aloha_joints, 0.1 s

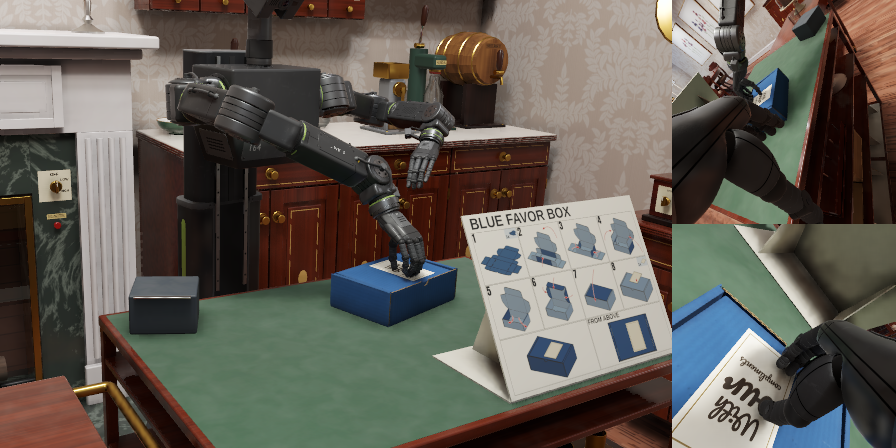R joints 94 17 -117 93 52 -57 90, 562 -7 81, -2 0 -100, 100 9 -2, 36, tips 12 15 104, 17 63 105, 3 64 105, -10 65 102, -23 66 92. L joints 112 120 -115 131 117 -66 -59, 288 332 168, 7 -16 -98, -41 89 -17, 81, tips 13 10 104, 18 -88 105, 3 -89 105, -10 -89 102, -23 -86 87. Torso joints 697. Base. Camera 1531 -1124 556, -70 67 -26, 68 73 4
[1.963, 2.089, -2.010, 2.287, 2.047, -1.144, -1.037, 1.00, 0.013, 0.010, 0.104, 0.018, -0.088, 0.105, 0.003, -0.089, 0.105, -0.010, -0.089, 0.102, -0.023, -0.086, 0.087, 1.639, 0.300, -2.034, 1.626, 0.909, -0.999, 1.566, 0.44, 0.012, 0.015, 0.104, 0.017, 0.063, 0.105, 0.003, 0.064, 0.105, -0.010, 0.065, 0.102, -0.023, 0.066, 0.092, 0.697, 0.000, 0.000, 0.000]

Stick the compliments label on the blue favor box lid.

[1.964, 2.087, -2.010, 2.285, 2.048, -1.144, -1.037, 1.00, 0.013, 0.010, 0.104, 0.018, -0.088, 0.105, 0.003, -0.088, 0.106, -0.010, -0.089, 0.102, -0.023, -0.086, 0.087, 1.645, 0.262, -2.035, 1.571, 1.002, -1.023, 1.486, 0.44, 0.013, 0.015, 0.104, 0.017, 0.063, 0.105, 0.003, 0.064, 0.106, -0.010, 0.064, 0.102, -0.023, 0.066, 0.092, 0.697, 0.000, 0.000, 0.000]
